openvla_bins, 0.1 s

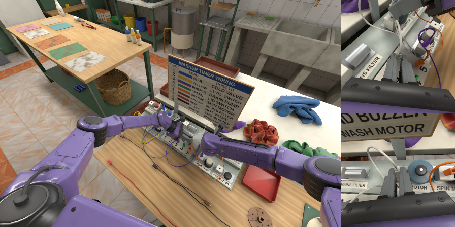R 234 131 806, 32 1 95, 89 35 -30, 12. L 106 142 831, 76 53 36, -22 74 -64, 12. Base. Camera 802, 0 -65 -76

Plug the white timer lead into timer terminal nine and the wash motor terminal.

128 130 131 128 128 128 0 128 131 131 128 128 128 0 128 128 128
